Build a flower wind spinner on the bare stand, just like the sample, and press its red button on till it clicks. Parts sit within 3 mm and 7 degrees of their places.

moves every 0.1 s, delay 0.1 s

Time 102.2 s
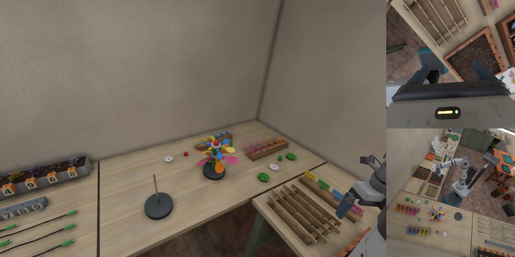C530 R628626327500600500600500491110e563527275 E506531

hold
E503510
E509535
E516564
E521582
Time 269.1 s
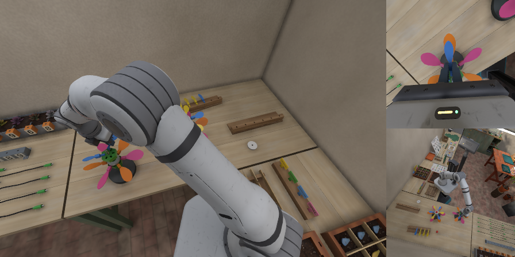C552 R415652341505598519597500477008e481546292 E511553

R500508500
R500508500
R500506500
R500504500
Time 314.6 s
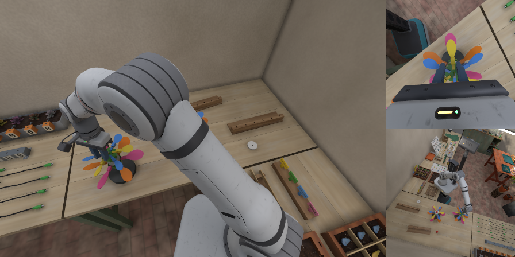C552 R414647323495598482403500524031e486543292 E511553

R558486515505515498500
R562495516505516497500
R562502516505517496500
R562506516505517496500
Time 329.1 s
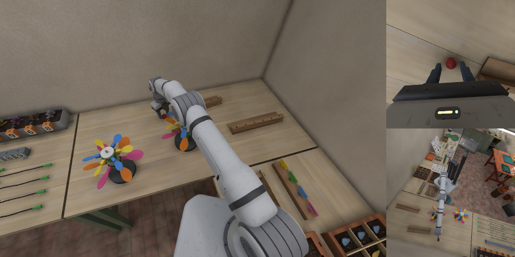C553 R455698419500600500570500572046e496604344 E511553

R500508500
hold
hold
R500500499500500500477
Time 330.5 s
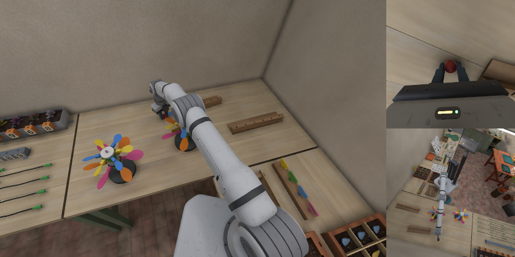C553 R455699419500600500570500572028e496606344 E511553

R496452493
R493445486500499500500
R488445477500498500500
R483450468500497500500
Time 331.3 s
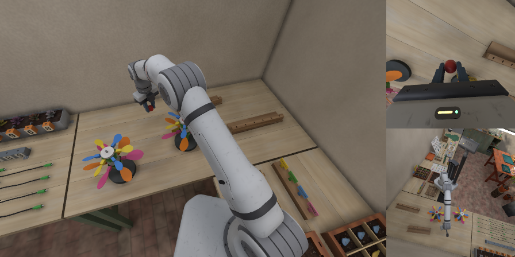C552 R443661397501600501565499576028e493569329 E511553

R472483447500496500500
R472485447500495500500
R472485447499495500500
R472485447499495500500
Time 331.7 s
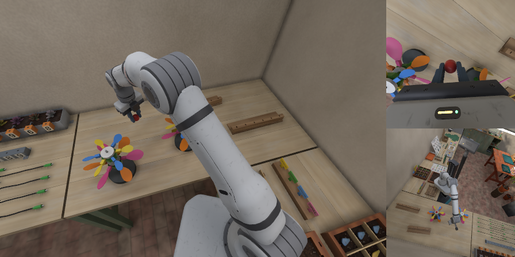C552 R431654374501600501560499580028e490556316 E511553

R471486446499495500500
R471487446500496500500
R472487448500496500500
R475488452499496500500
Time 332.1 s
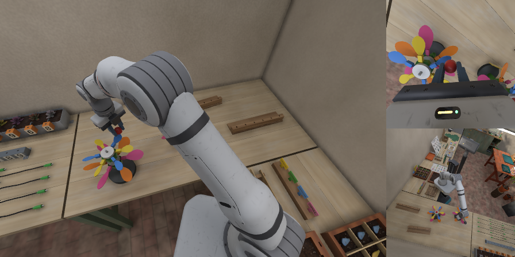C552 R419648351501600501554499584028e486549303 E511553

R478491459499496500500
R483495469
R489499479500498500500
R494500488
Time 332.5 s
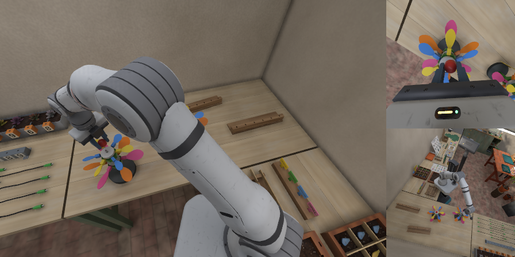C552 R411645334501600500550499587028e483546293 E511553

R497500496
hold
hold
hold
hold
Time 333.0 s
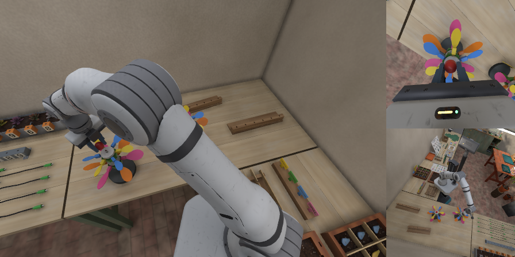C552 R409645332501600500549499587028e482546292 E511553

R506502498
R511504496
R511505496
R507506498
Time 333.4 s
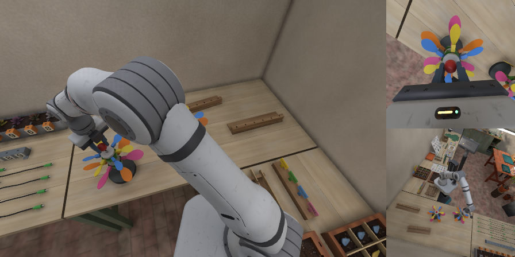C552 R412646331501600500549499587028e483545291 E511553

R503507499
R501507500
R500507500
R500507500
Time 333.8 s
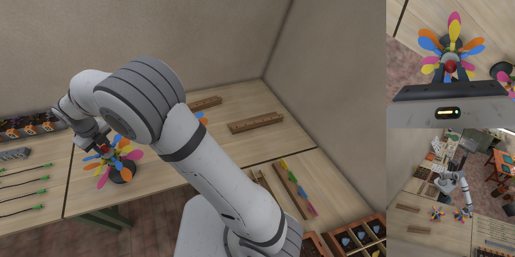C552 R414649331501600500549499587028e483544291 E511553

R500507500
R501507500
hold
hold
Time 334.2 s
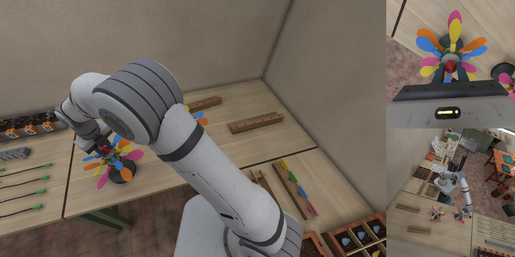C552 R414652331501600500549499587028e482545292 E511553

hold
R501500500500500500511
hold
hold
R500500501
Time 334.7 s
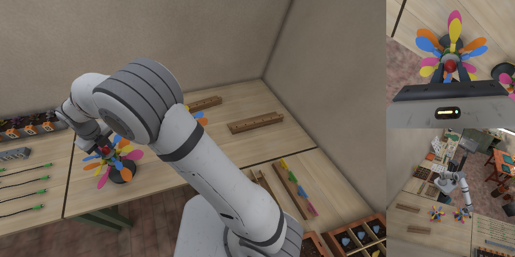C552 R414652331500600500549500587037e482545292 E511553

hold
hold
R500496500
R500488499
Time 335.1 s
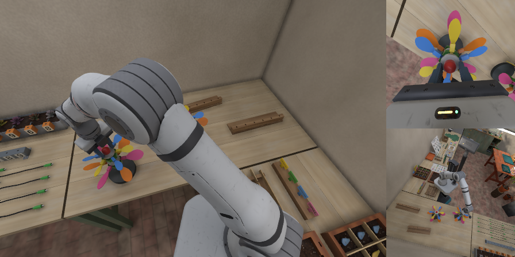C552 R414652331501600500549499587039e482546292 E511553

R499484499
R498484500
R498489500
hold
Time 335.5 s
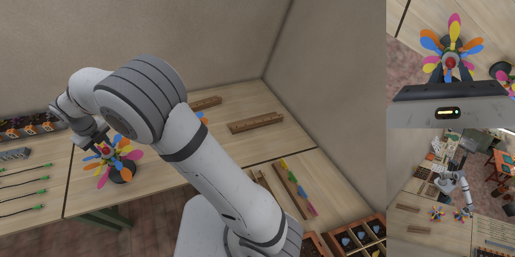C552 R413646331500600501549499587039e484544291 E511553

hold
R501500500500500500467
hold
hold
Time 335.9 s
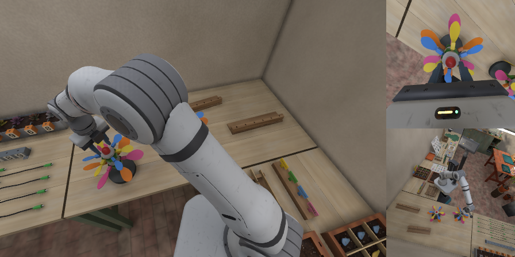C552 R413646331500600500549499587036e484543291 E511553

hold
hold
hold
hold
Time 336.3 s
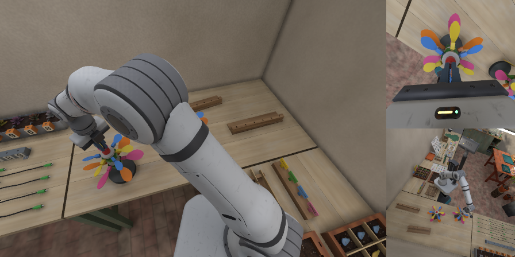C552 R413646331500600500549499587003e484543291 E511553

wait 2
R500503500
R500505500
R500505500
R500506500
hold
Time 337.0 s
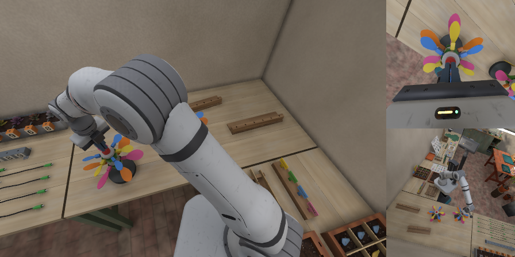C552 R413646331500600501549499587003e484544291 E511553

hold
R500508500
R500510500
R500512500
R500513500
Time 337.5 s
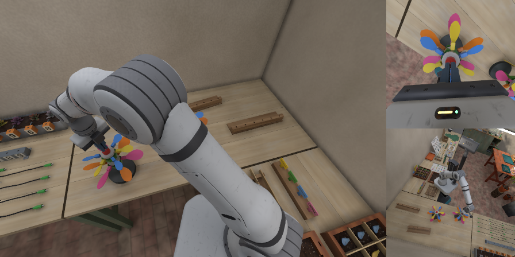C552 R413646331500600501549499587003e483544291 E511553

R500515500
R500517500
R500519500
R500520500
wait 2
R500510500
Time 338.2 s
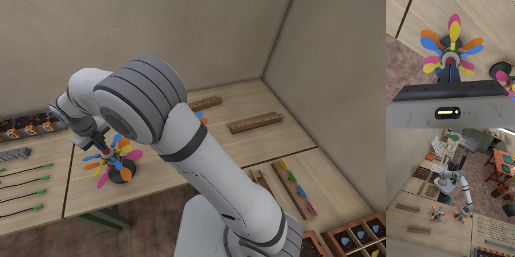C552 R412647332499600501549499587003e483544292 E511553

R500498500499500499537
R505483497
R510468494
R516461490
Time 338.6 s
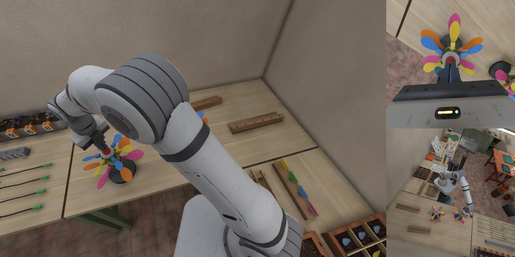C553 R414644330500600500549500587008e486542290 E511553

R517463490
R514472492
R510482494
R505492497
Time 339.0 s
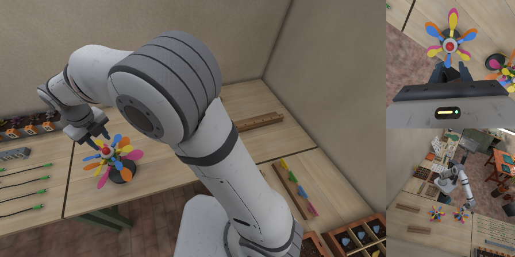C552 R420629327500600501549500587040e495533285 E511553

hold
hold
hold
hold
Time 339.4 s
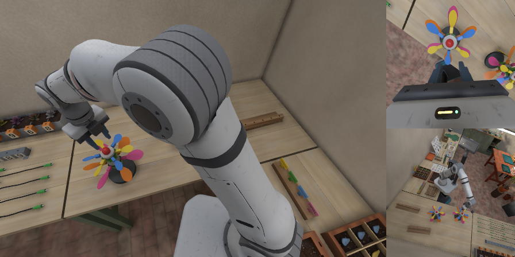C552 R422627326500600500549500587040e496532284 E511553

hold
hold
hold
hold
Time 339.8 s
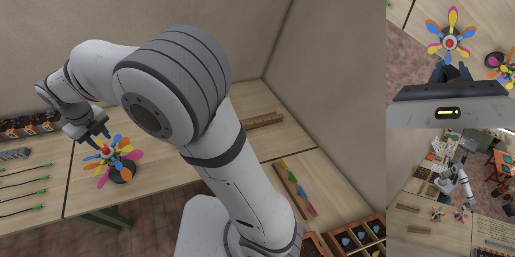C552 R422627326500600500549500587040e496532284 E511553

hold
hold
hold
hold
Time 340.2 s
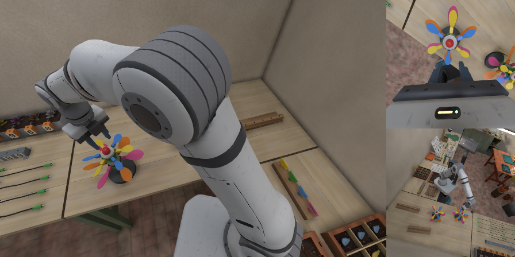C552 R422627326500600500549500587040e496532284 E511553

done
